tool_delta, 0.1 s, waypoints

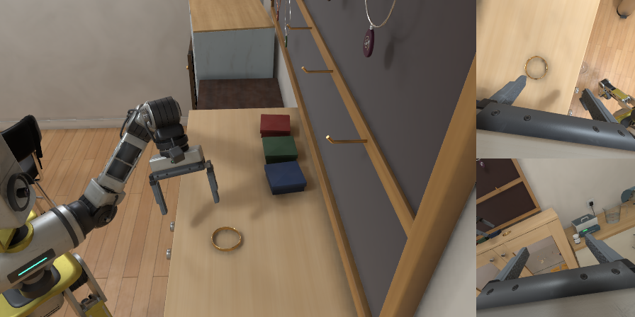R -540 675 241, 99 12 -7, -9 17 -98, 110. L -116 634 655, 22 90 -37, -98 20 -9, 110. Camera 724, -1 61 79, 100 1 0

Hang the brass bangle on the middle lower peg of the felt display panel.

R500500500 L506469513504498475500
